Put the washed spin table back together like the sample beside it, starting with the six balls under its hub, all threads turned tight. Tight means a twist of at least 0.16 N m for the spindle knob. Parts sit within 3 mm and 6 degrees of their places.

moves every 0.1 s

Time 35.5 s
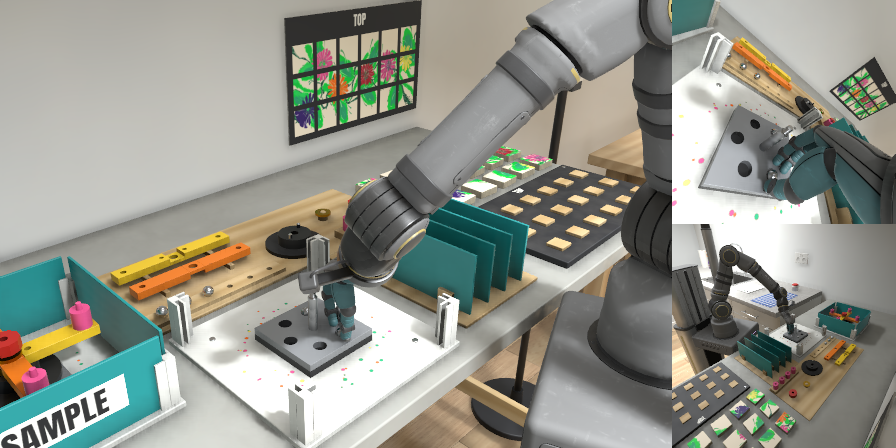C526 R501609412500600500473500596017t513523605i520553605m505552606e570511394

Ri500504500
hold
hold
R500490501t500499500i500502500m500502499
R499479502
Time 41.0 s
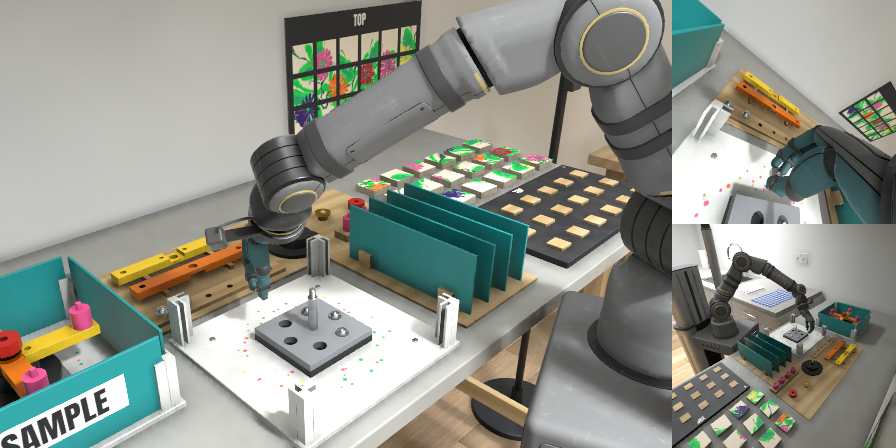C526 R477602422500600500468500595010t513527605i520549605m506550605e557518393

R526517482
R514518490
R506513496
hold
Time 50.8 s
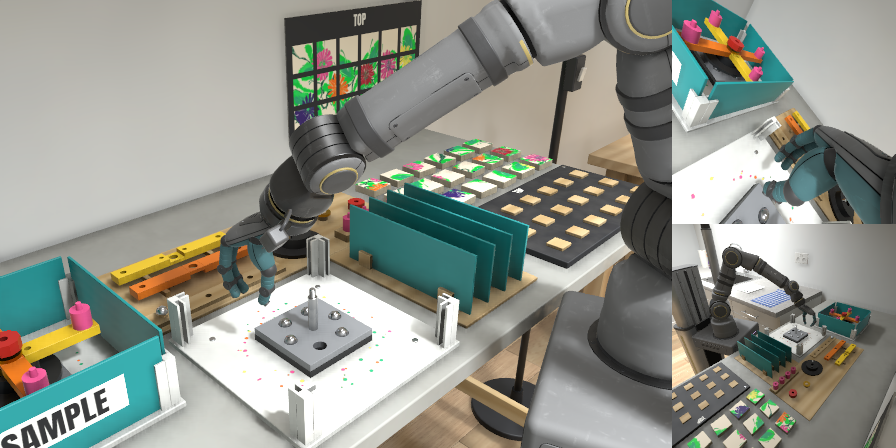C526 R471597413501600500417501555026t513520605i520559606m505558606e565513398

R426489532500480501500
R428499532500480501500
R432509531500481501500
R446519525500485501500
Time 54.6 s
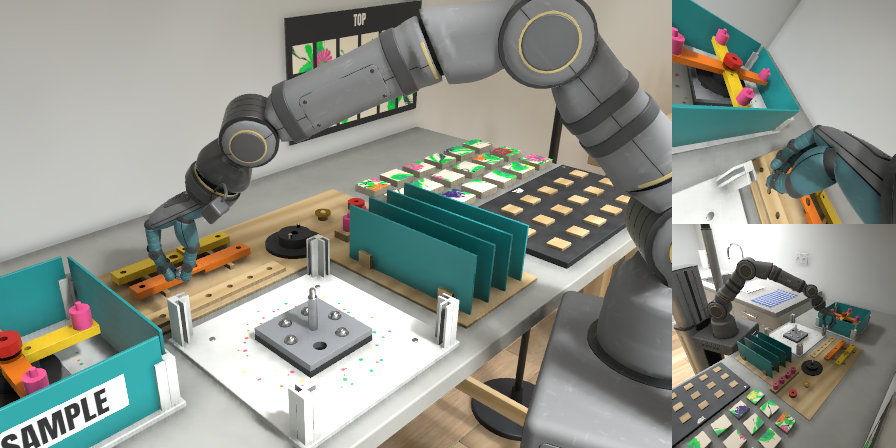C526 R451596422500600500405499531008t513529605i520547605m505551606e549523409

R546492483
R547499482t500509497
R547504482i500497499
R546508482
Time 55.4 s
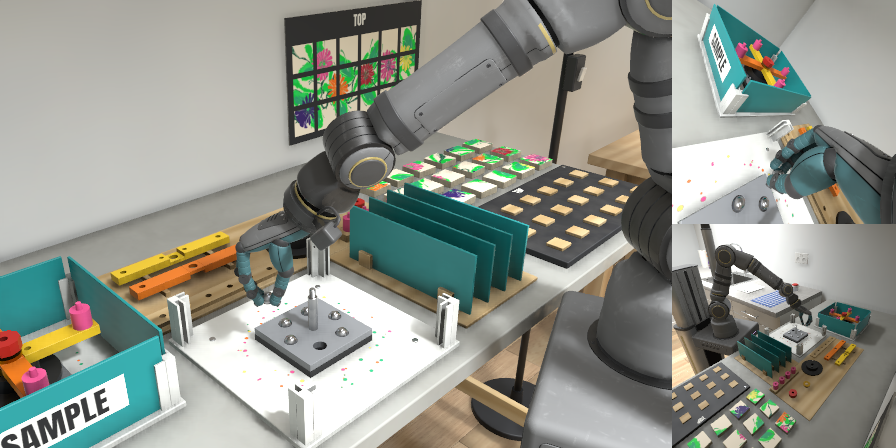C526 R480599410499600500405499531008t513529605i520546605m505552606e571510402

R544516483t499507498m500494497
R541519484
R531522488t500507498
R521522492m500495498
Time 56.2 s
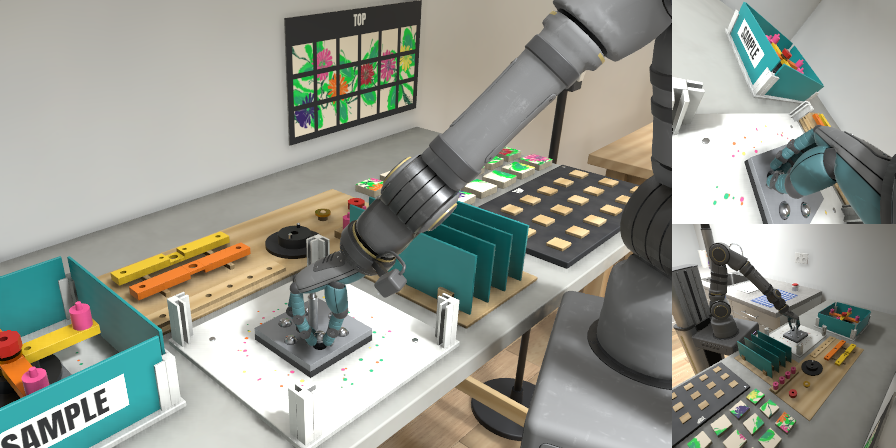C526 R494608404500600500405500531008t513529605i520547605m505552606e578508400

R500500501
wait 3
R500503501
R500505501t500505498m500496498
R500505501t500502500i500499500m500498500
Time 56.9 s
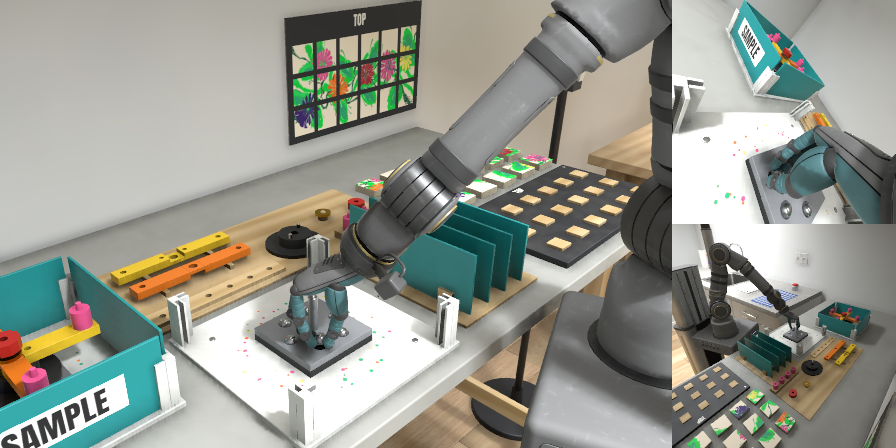C526 R494609404500600500405500531008t513528605i520547605m506552606e577508400

Rt500499500i500501500m500501500
R500500501t500499500i500502500m500501500
Rt500498500i500503500m500502500
Rt500498500i500503500m500503500
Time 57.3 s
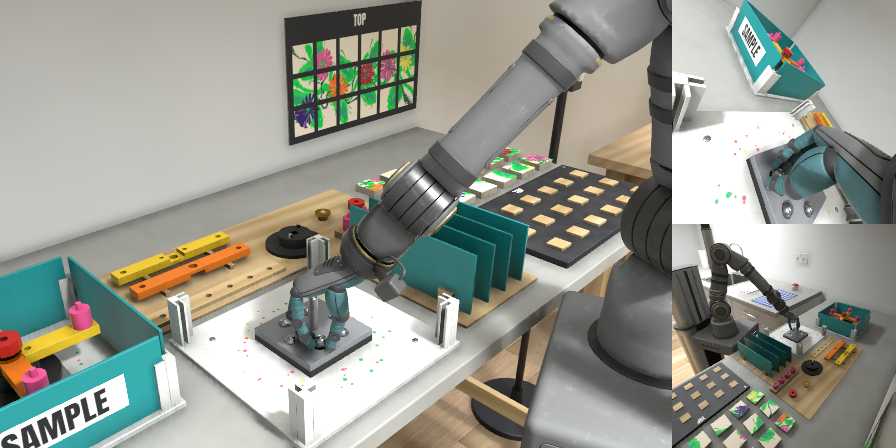C526 R494609404500600500405500531012t513526605i520549605m506553606e577508400

Rt500495500i500507500m500506500
Rt500494499i500508500m500505499
Rt500496499m500502499
hold
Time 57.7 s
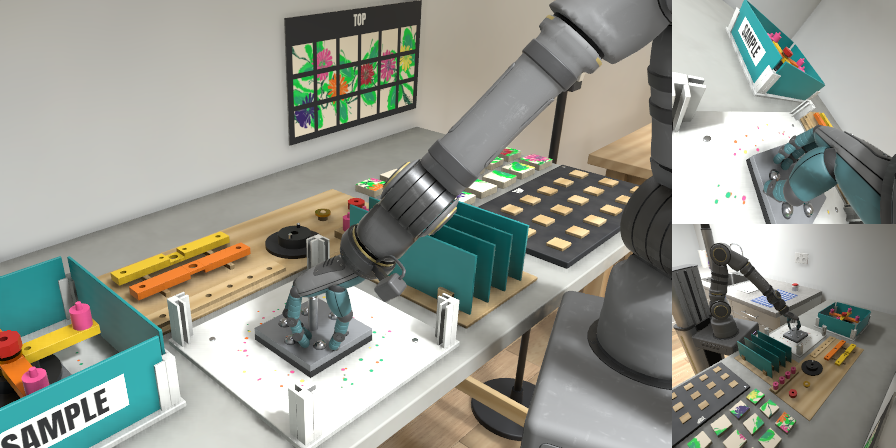C526 R494609404500600500405500531023t513521605i520556605m506558605e577508400

hold
R500490501t500496500i500505500m500504500
R499478503t500490500i500510500m500510500
R498460510t500485500i500515500m500515500
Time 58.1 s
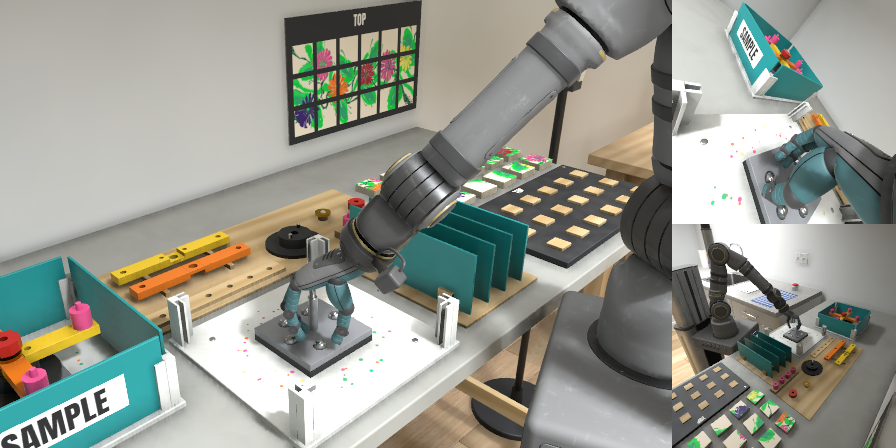C526 R494605405500600500405500531035t513516605i520563606m506563605e579508401

R497448519t500482500i500518500m500517500
R495448535m500513500
R493456551
R490472565499499500500
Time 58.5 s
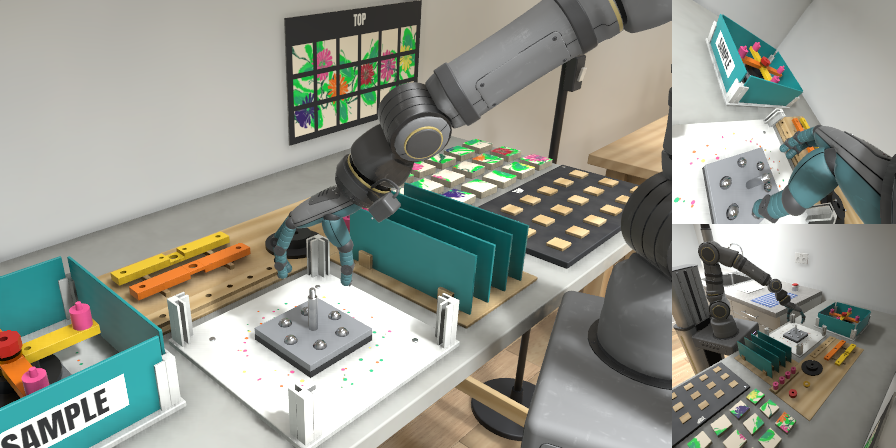C526 R492590416500600500405500531065t513501605i520578606m506578606e587507404

R488486573
R487500576500499500500
R487509577501499500500
R487515577
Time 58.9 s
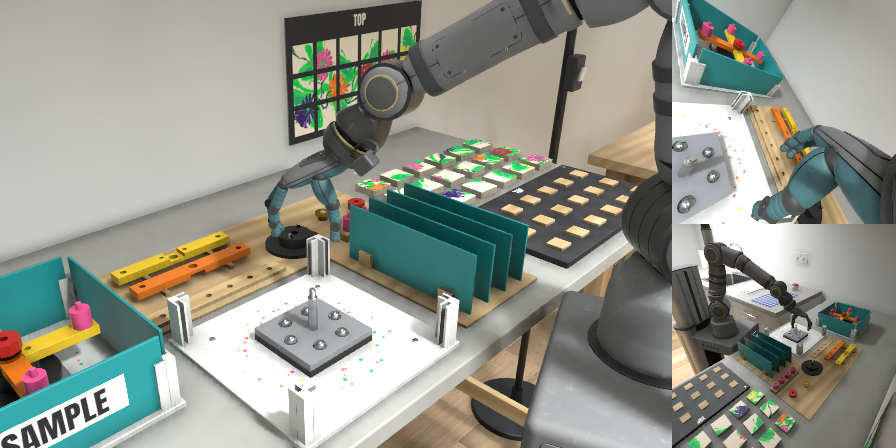C526 R489589436500600499405500531066t513500604i520578606m506579606e580508405

R488519577
R488520576500499501500
R488521575
R488520572500498501500
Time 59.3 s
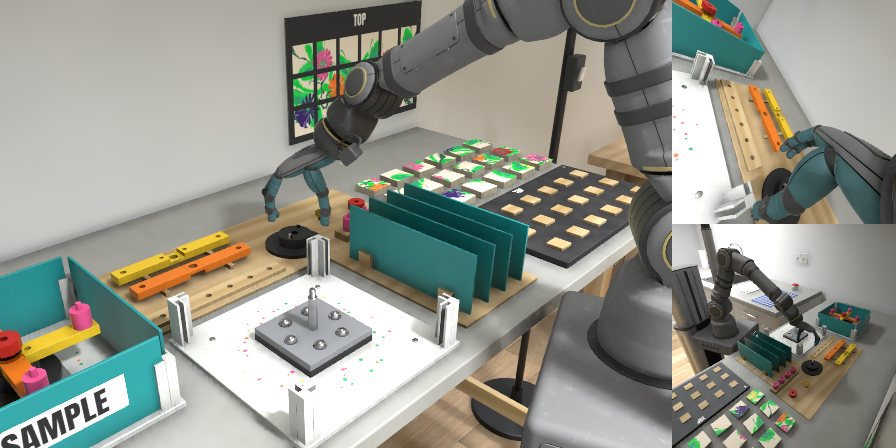C526 R485596463500600499404501530066t513500604i520578606m506579606e567513413

R490520566
R492519551
R495518535
R497512519
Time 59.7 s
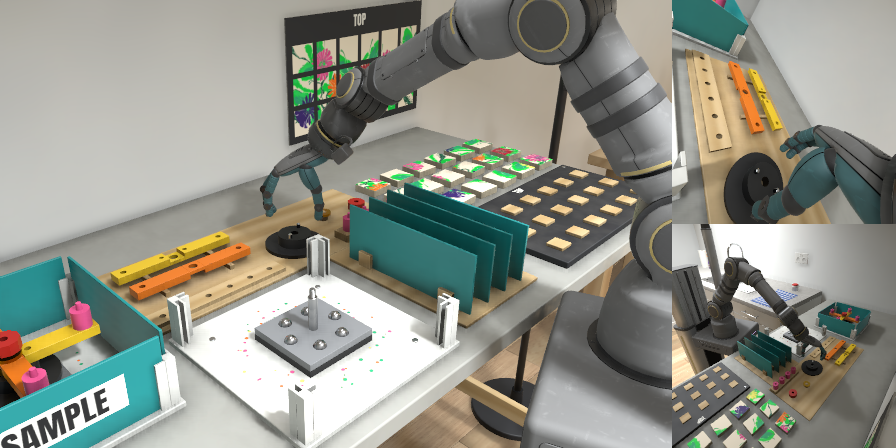C526 R483601478500600499404500528066t513500604i520578606m506579606e558520423

R499507509
hold
hold
hold
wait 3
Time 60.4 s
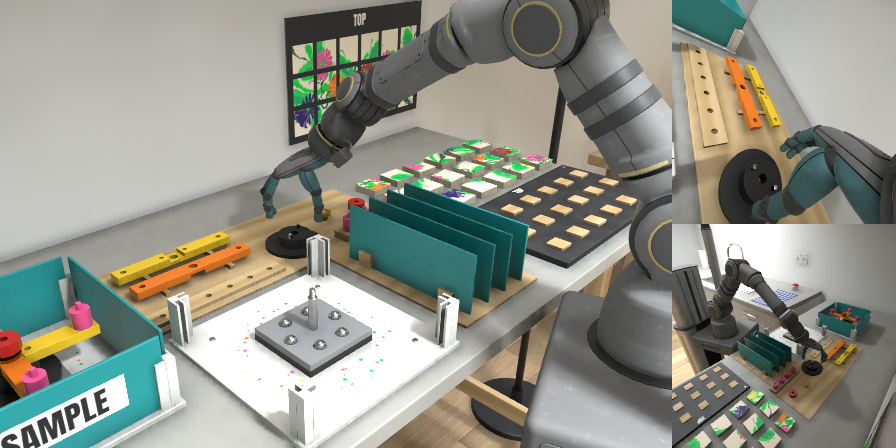C526 R482603480500600500404500528066t513500604i520578606m506579606e557522425

R500509500500495500500
R500518500500489500500
R500526500500485500500
R500526500500485500500t500503500i500498500m500498500
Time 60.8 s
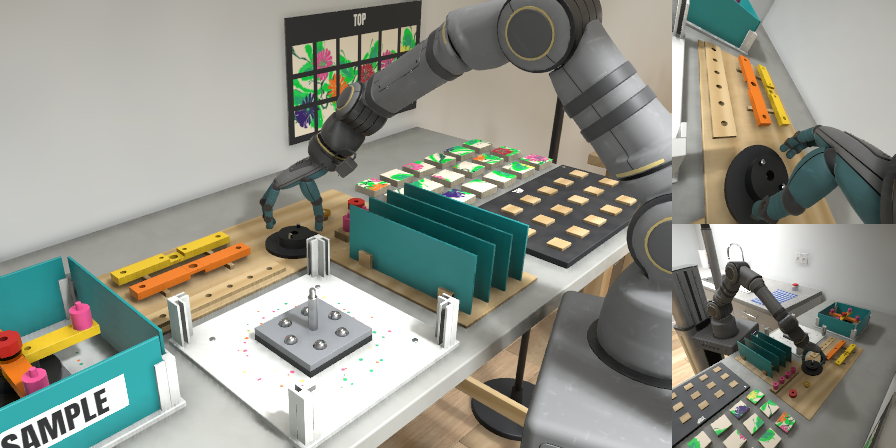C526 R482608480500600500402500518066t513500604i520578606m506579606e557523428

R500519500500489500500t500505500i500496500m500495500
R500511500t500505500
Rt500505500i500496500m500495500
Rt500505500i500496500m500495500
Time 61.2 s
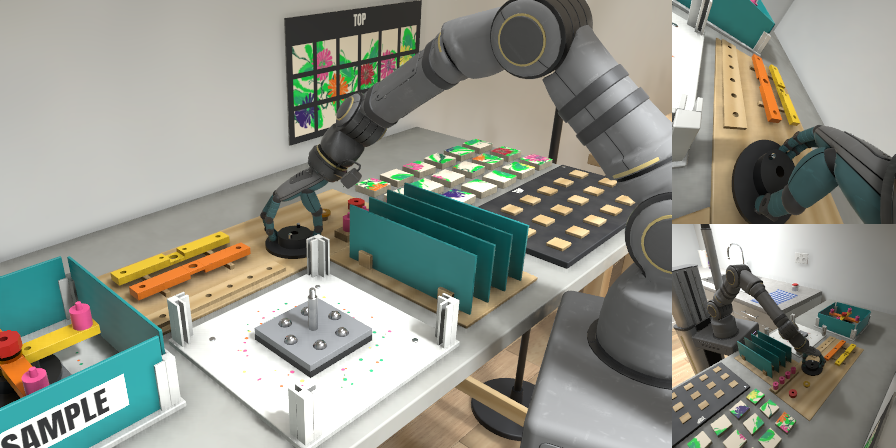C526 R482612480500600500401500511057t513505604i520575606m506574606e556526432

R500500500t500505500i500496500m500495500
Rt500505500i500496500m500495500
Rt500504500i500496500m500495500
Rt500499500i500496500m500500499
Ri500495500
Ri500495500
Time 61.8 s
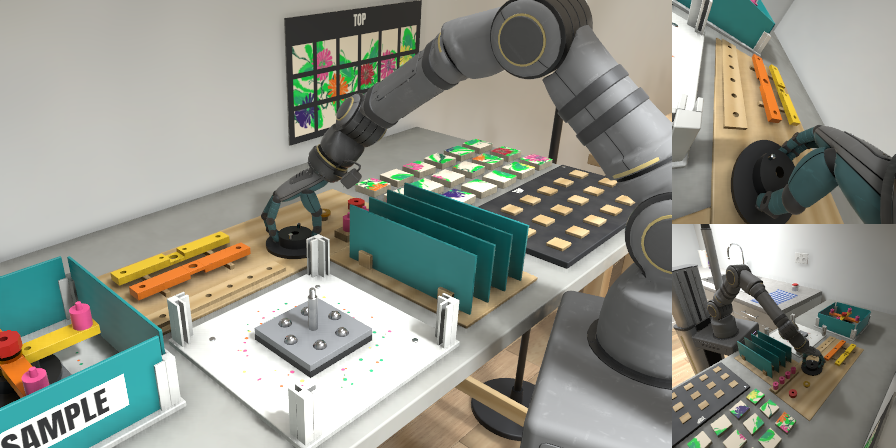C526 R482612480500600500401500511049t513507604i520568606m506570605e556526432

Rt500505500i500499500m500497500
Rt500513499i500497499m500494499
Rt501519498i499494499m500491499
Ri499493499
R500494500t501518498i499491499m500491499
R500485500
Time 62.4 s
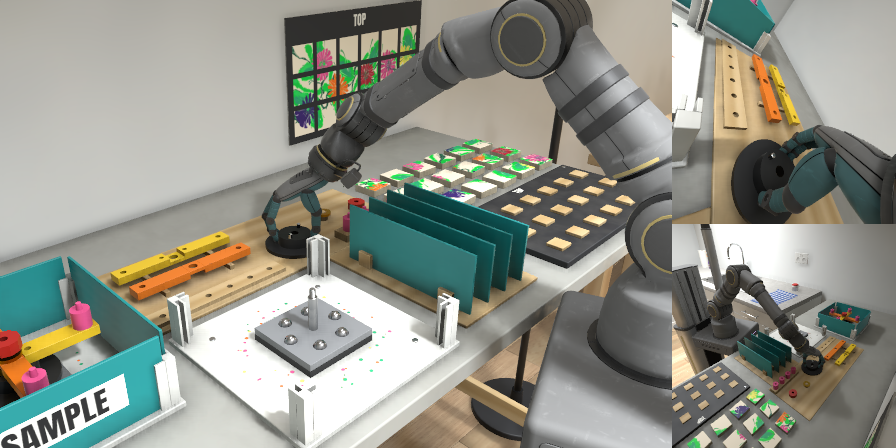C526 R482612480500600500401500511045t513510604i520568605m505569605e556526432

R500472498500501500500
R501458495500502500500m500491498
R503449484500505500500
R505445471500509500500
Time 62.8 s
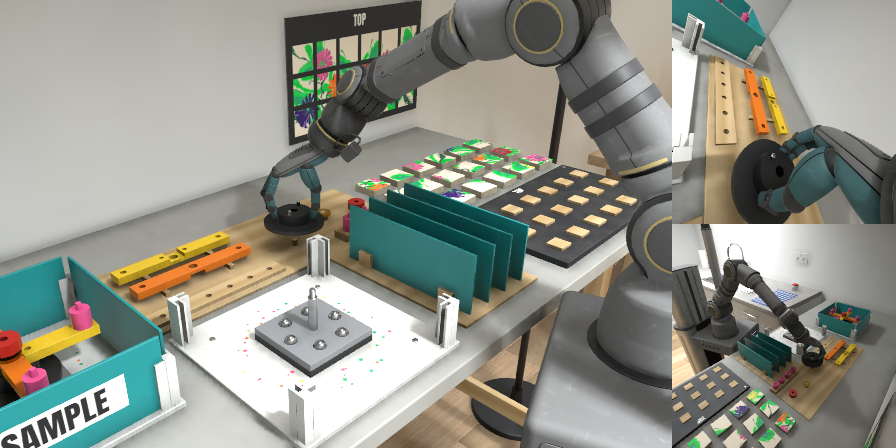C526 R483599477500600500401500514045t513510605i520567605m505568605e559522427

R507449455500514500500
R509458443500517500500
R510469434500520500500
R511478429500521500500
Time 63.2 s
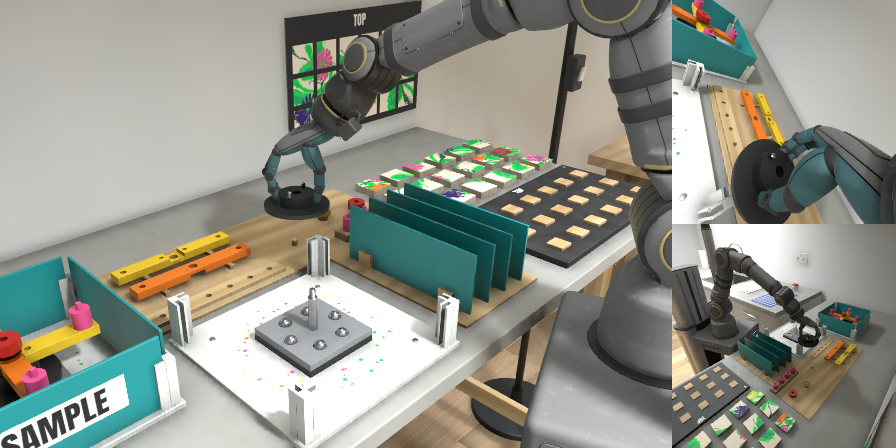C526 R485587460500600500405500531045t513510605i520567605m505568605e568512413

R511485426499522500500
R511490425499523500500
R511493426499523500500
R510496426500524500500
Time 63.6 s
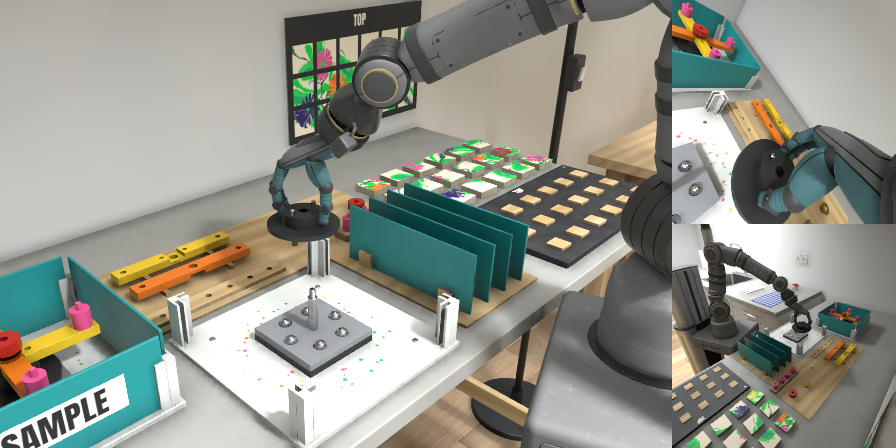C526 R489584436501600499415501553045t513510605i520567605m505568605e581508405

R510502431501523501500
R508512438501521501500
R506521453500516501500
R504525470500510500500
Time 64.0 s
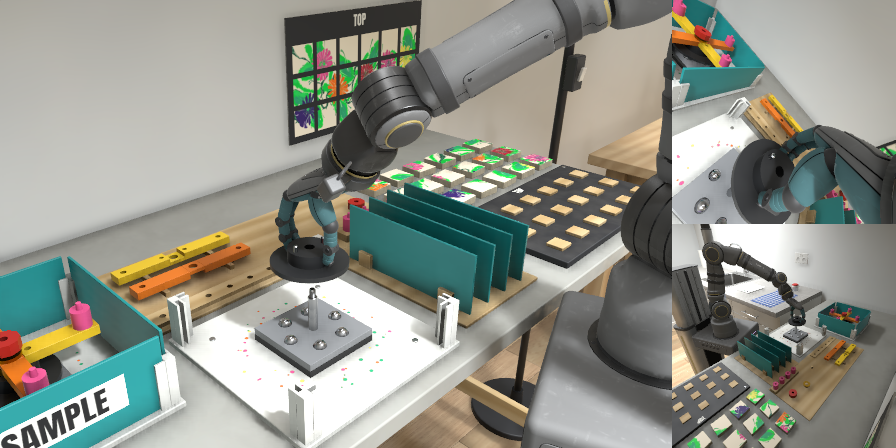C526 R491587417500600500429500570045t513510605i520567605m505568605e584507402

R502521486
R501514495
hold
hold
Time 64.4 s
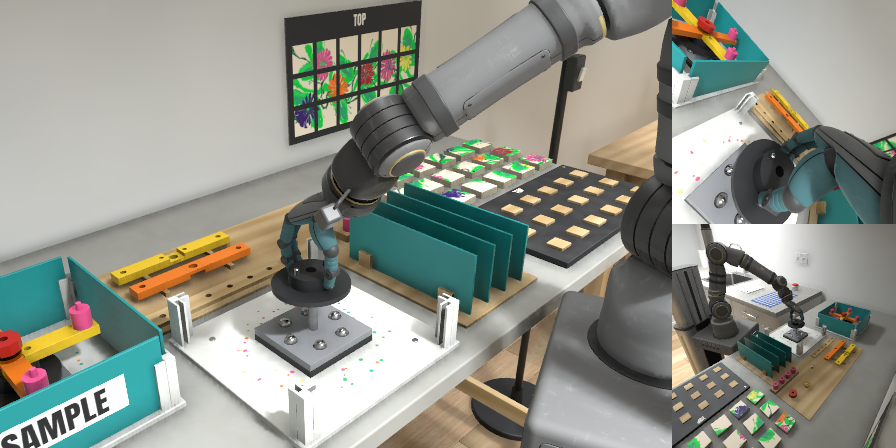C526 R492592414500600500430500572045t513510605i520567605m505568605e581508401

hold
R500499501
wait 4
R500501501500501500500
R501502501501501499500
R501507501
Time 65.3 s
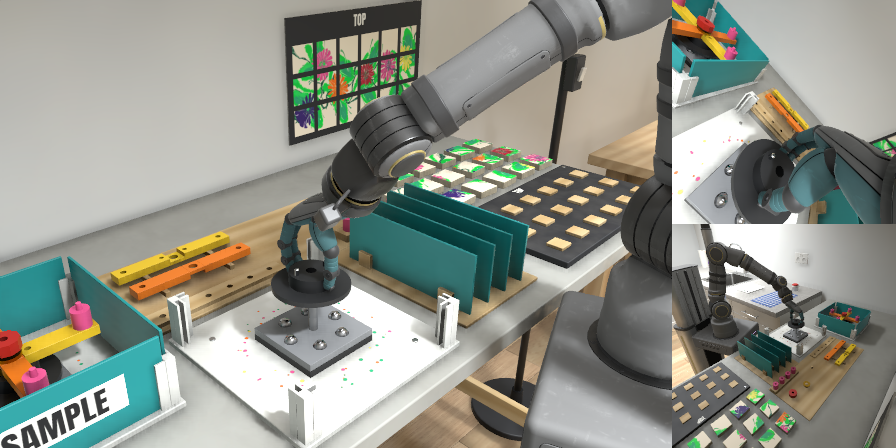C526 R492592414500600500431500572045t513510605i520567605m505568605e580508401

R501510501t502517497
R500513501
R500513501
R500510501
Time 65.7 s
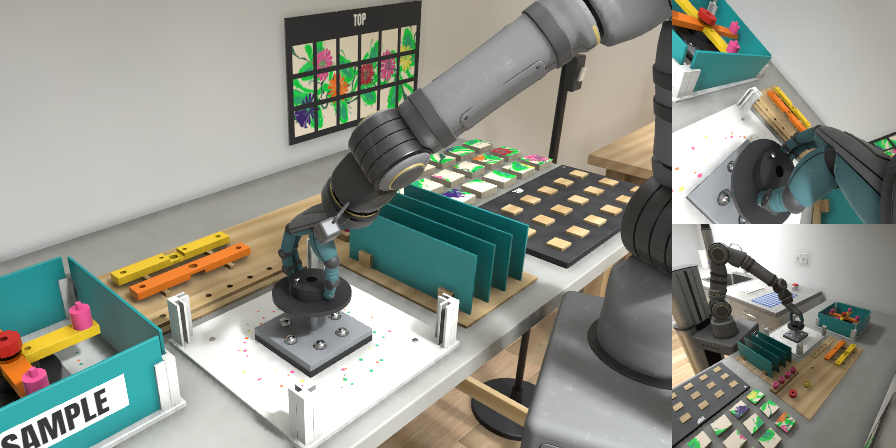C526 R492596414501600501431500572045t514510604i520567605m505568605e578508400

hold
hold
hold
hold
R500506500
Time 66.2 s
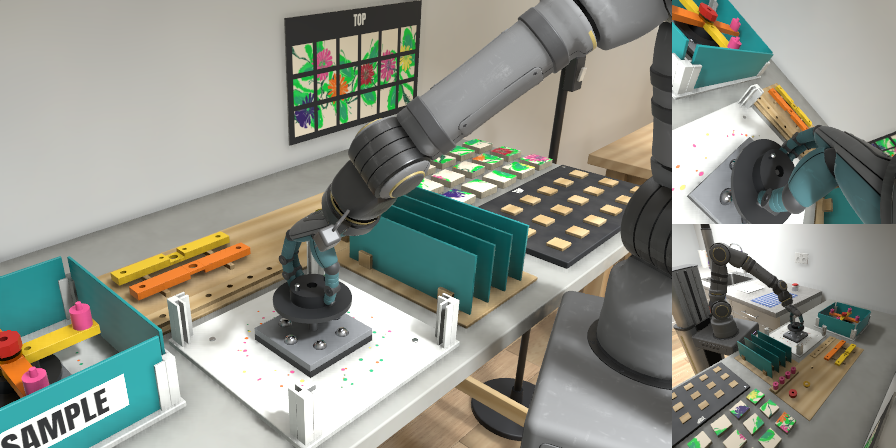C526 R492597414501600501431500572045t514510604i520567605m505568605e578508399

R500513501
R500519501499499500500
R500520501
R500517501499499501500
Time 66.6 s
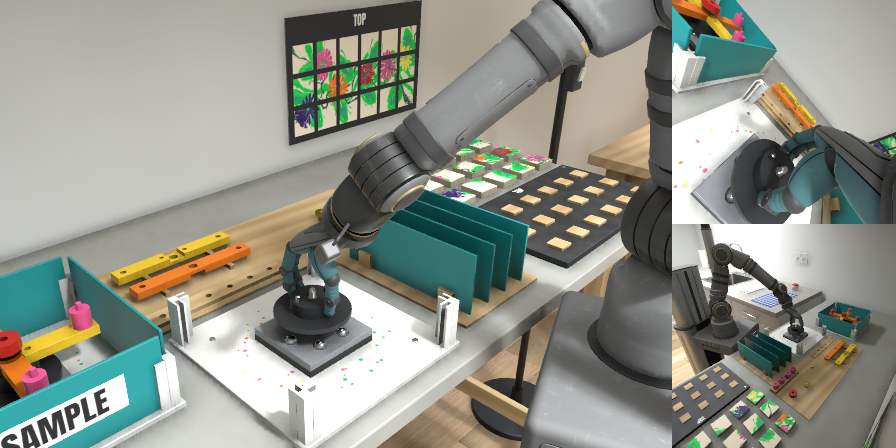C526 R492602414501600501431500572045t514510604i520567605m505568605e575509398

R500513500
R500508500
Rt500513499i499493500m500493499
Rt500504500i500498500m500498500
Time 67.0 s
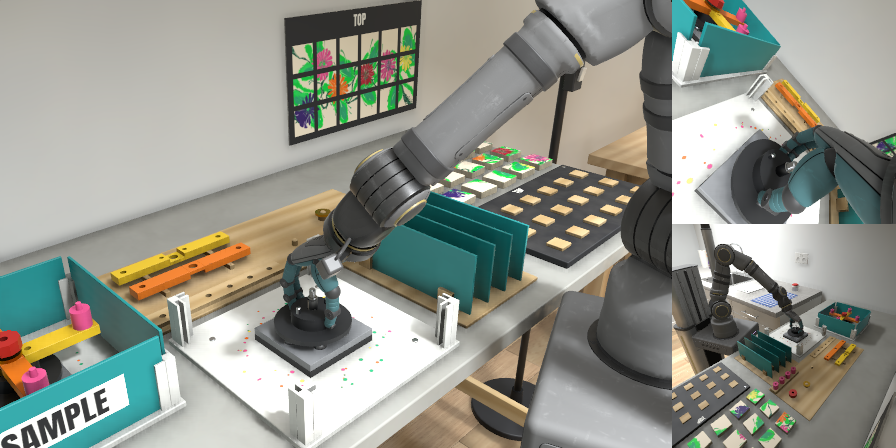C526 R492606414500600500430500572045t514510604i520567605m505568605e573510398

R500499501t500499500i500501500m500501500
Rt500499500i500501500m500501500
Rt501498500i500502500m500502500
Rt501498500i500502500m500502500
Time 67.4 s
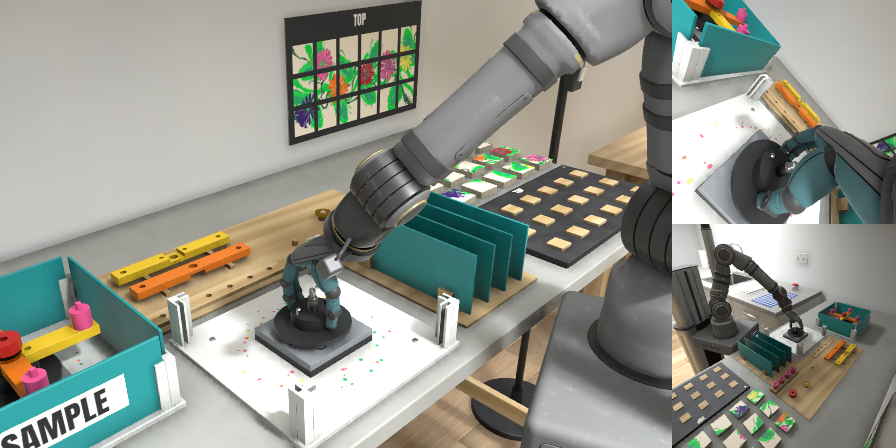C526 R492605414500600500430500572049t513508604i520569605m505570605e573510398

Rt500494500i500506500m500506500
Rt499494500i500507500m500507500
Rm500505500
Rt499498500m500502500
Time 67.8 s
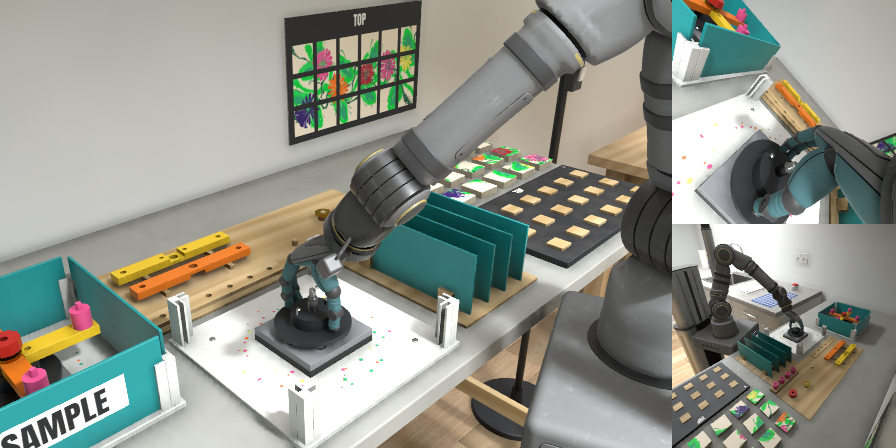C526 R492605414500600500430500572061t513502605i520576606m505577605e573510398

hold
R500494500
R500485500
R497471504t500505500i500495500m500494500
R491457510t500511500i500490500m500489500
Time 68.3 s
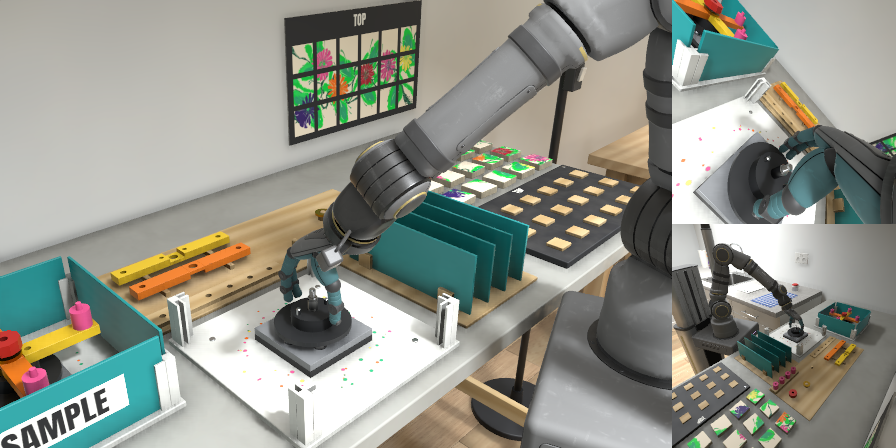C526 R492603414500600500430500572062t513502605i520577606m505577605e576509399

R481453521t500512500i500489500m500488500
R469458534t500502500i500498500m500499500
R459472545t500505500i499498500m500498500
R452487552t499500500i500497500m500497500
